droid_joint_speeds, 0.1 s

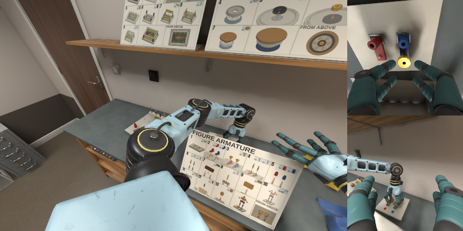R joints 67 9 -70 74 -62 20 -144, 567 206 337, 26 96 -8, 97 -26 0, 112, tips 19 -66 131, 19 66 131, -19 66 131, -19 -66 131. L joints 75 45 -88 46 -84 85 -41, 543 401 81, -15 -14 -98, 75 -66 -2, 34, tips 18 25 131, 19 -25 131, -19 -24 131, -19 24 131. Torso joints 800. Base. Head 72 38. Camera 81 84 652, 23 75 -62, 95 -30 0

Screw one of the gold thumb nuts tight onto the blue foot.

[-0.03, -0.01, 0.02, -0.01, 0.00, 0.01, -0.04, 0.00, 0.000, 0.000, 0.000, 0.000, 0.000, 0.000, 0.000, 0.000, 0.000, 0.000, 0.000, 0.000, 0.00, 0.32, -0.12, 0.45, 0.20, -0.54, 2.25, 0.70, 0.000, 0.000, 0.000, 0.000, 0.000, 0.000, 0.000, 0.000, 0.000, 0.000, 0.000, 0.000, 0.010, 0.000, 0.000, 0.00, 0.00, 0.00]
